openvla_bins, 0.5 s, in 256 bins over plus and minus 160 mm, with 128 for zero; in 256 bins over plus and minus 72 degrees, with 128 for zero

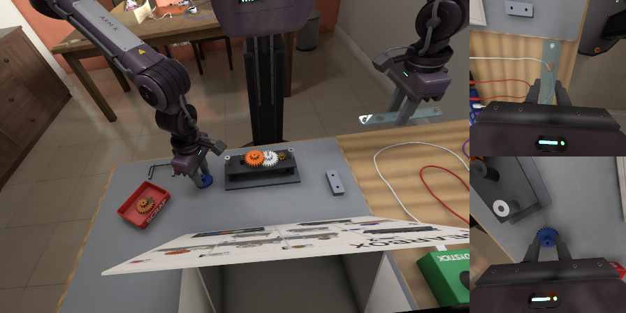R -90 55 626, 14 65 75, -34 74 -58, 31. L 378 -97 529, 13 66 74, -5 -74 67, 29. Base. Camera 523, -14 -65 -74

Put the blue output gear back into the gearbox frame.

128 128 128 128 128 128 1 128 128 128 128 128 128 0 128 128 128
